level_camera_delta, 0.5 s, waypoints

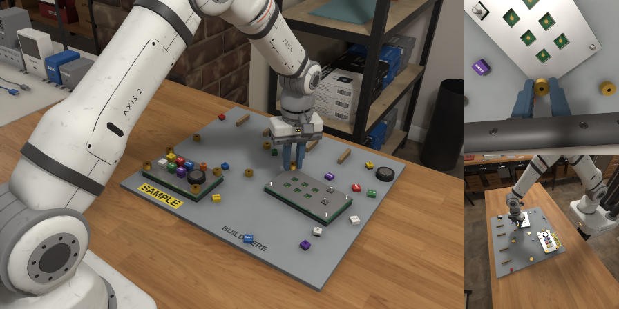R 141 607 847, 1 100 1, -98 1 -20, 19. Base. Camera 1508, 0 57 82, 100 0 0

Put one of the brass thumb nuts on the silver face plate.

R500501500500577500515 B500500500
